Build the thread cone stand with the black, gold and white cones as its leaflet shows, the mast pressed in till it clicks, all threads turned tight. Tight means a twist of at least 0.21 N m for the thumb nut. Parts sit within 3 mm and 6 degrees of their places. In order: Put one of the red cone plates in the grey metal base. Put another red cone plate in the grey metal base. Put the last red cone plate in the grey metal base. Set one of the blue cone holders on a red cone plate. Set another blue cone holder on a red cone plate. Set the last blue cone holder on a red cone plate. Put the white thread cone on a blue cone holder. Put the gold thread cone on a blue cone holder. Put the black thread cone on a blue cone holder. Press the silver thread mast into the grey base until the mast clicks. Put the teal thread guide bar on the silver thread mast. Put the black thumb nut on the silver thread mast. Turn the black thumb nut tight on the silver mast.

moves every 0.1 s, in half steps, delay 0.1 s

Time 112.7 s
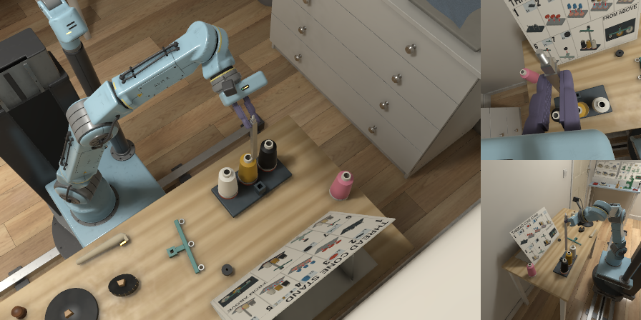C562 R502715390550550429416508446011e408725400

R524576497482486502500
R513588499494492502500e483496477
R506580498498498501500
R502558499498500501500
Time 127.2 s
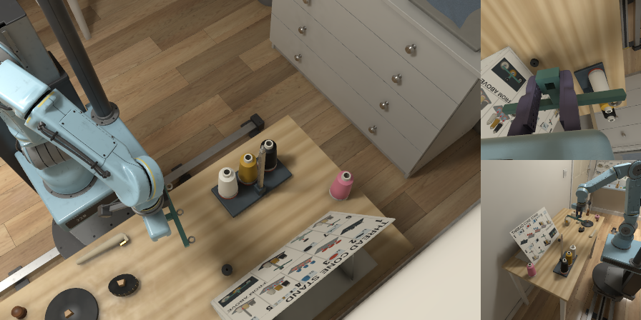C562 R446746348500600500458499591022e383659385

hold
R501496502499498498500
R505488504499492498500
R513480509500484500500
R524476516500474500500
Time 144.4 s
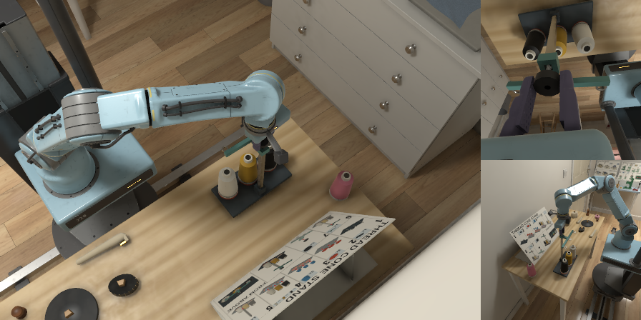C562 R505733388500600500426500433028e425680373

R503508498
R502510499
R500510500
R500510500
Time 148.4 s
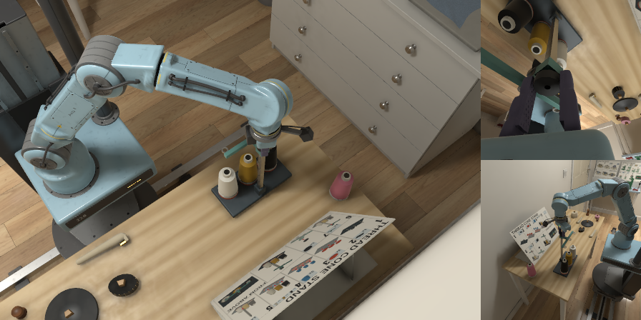C562 R508738387500600500510500400031e429676401

hold
R503500501500490500500
R506500498500468500500
R508500497501442502500
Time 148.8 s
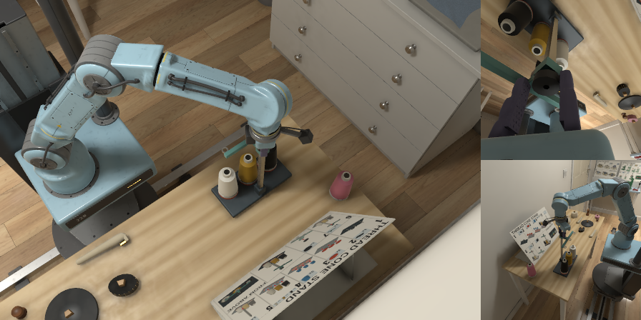C562 R508738387500600500510500400037e429676401

R510500501501416502500
R513502506500400500500
R512500511500394500500
R509500514500392500500
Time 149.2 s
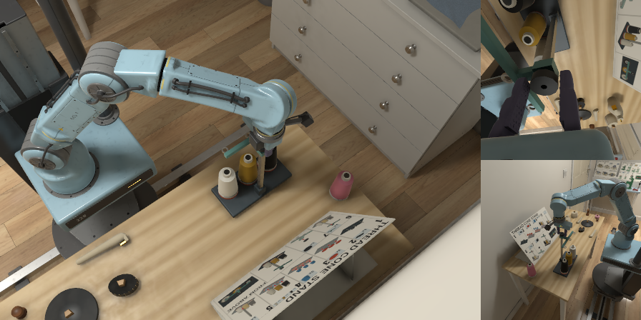C562 R511738387500600500564500423037e430678398

R506500513500394500500
R505500516500394500500e501504478
R501500516500394500500
R497500514500394500500
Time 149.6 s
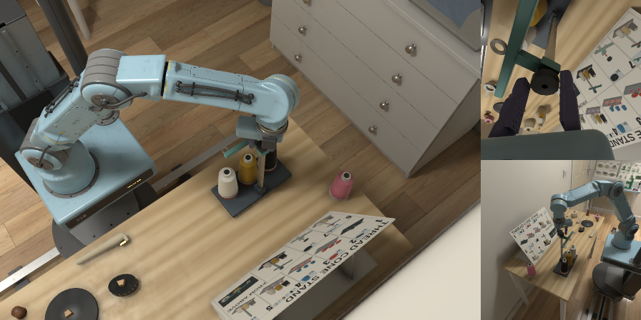C562 R512738390500600500600500494037e431679394

R494500516500394500500
R491502513500396500500
R489500509500394500500
R488500507500394500500
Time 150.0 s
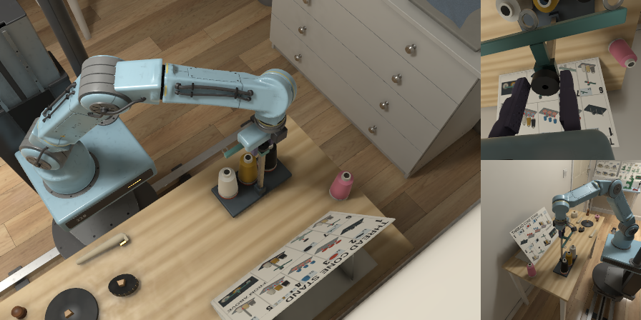C562 R511738393500600500573500568037e430678391

R485500507500392500500
R483500503500394500500
R483500499500394500500
R485500495500396500500
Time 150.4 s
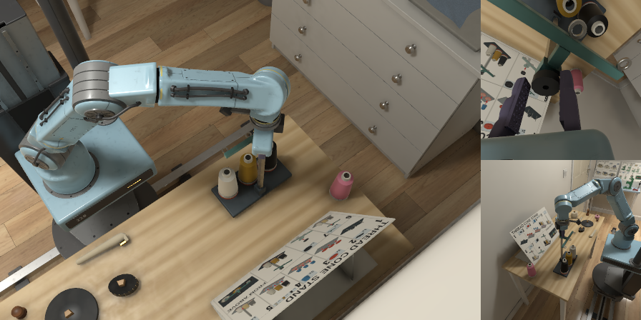C562 R508738394500600500501500600037e427677387

R487500494500398500500
R487500491500400500500
R491500489500398500500e492504469
R493500485500398500500
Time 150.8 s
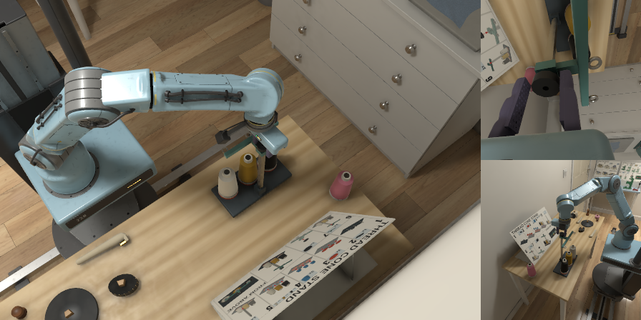C562 R505738393500600500429500570037e424676382

R495500484500396500500
R497500488500400500500
R501500487500402500500
R505500485500402500500
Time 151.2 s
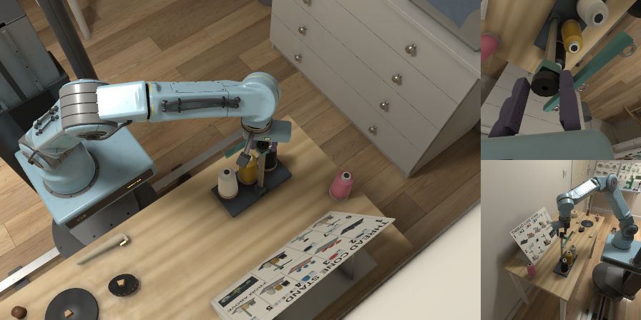C562 R504738390500600500400500501037e423678376

R506500487500412500500
R505502490501430502500
R504500495501454502500
R506500501500482500463
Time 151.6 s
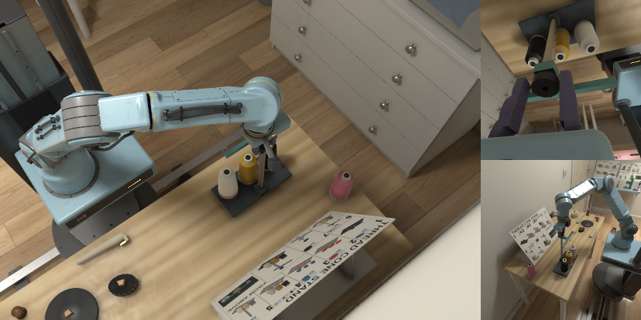C562 R505738387500600500421500439037e425680372

hold
hold
hold
hold
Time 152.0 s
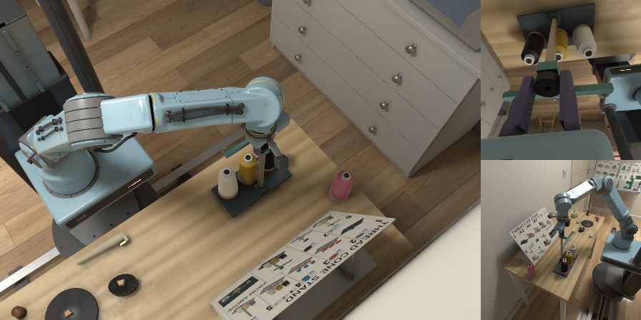C562 R505738388500600500426500433029e425681372

hold
hold
hold
R498500504500524500500
R496500505500552500500
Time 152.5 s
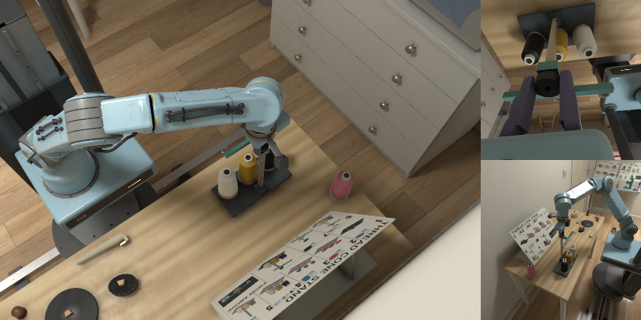C562 R505738388500600500426500433028e425681372

R495500508500574500500e495492510
R498500511500590500500e494492513
R499500513499596498500
R501500513499600498500
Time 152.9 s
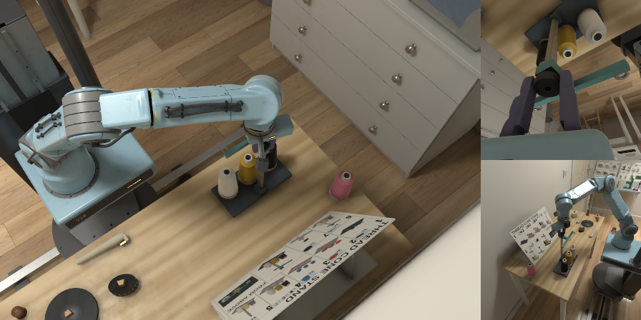C562 R505738389499600500402500480028e425679375

R503500512499602498500
R506500513499602498500
R509500511499600498500
R510500508499600498500
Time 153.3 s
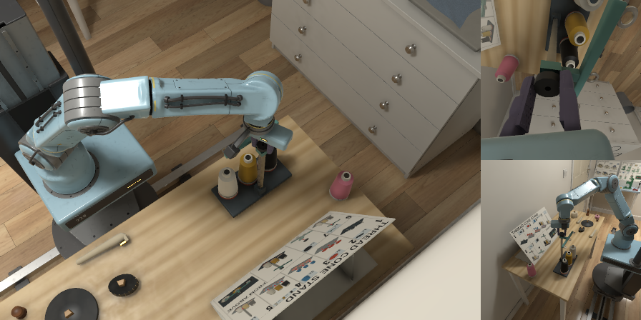C562 R505738392500600500416499555028e425677380

R513500506499602498500
R514500503499602498500
R515500502497606499500
R516500499497606499500
